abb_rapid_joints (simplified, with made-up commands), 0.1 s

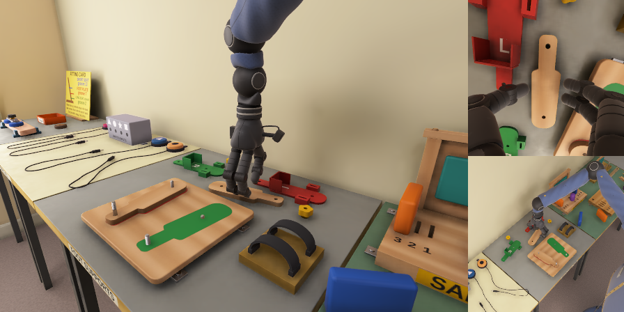R joints 105 44 -126 97 -64 7 -32, 788 -358 812, 0 -1 -100, -99 12 0, 59, tips 0 -41 166, 15 40 168, -15 40 168. Torso joints 666. Camera 204 -547 1112, 88 34 -34, 36 -93 0
MoveAbsJ [104.7,43.8,-126.0,96.8,-63.7,6.8,-32.0], v10, fine, tool0;
g_MoveTo 58.5;
Set_thumb [0.0,-41.3,166.3];
Set_index [15.2,39.7,167.6];
Set_middle [-15.2,39.8,168.0];
Set_torso [666.5];

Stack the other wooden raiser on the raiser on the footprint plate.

MoveAbsJ [103.5,43.8,-126.1,96.4,-62.8,6.0,-32.2], v150, fine, tool0;
g_MoveTo 58.8;
Set_thumb [0.0,-41.4,166.3];
Set_index [15.2,39.2,167.8];
Set_middle [-15.2,39.2,168.1];
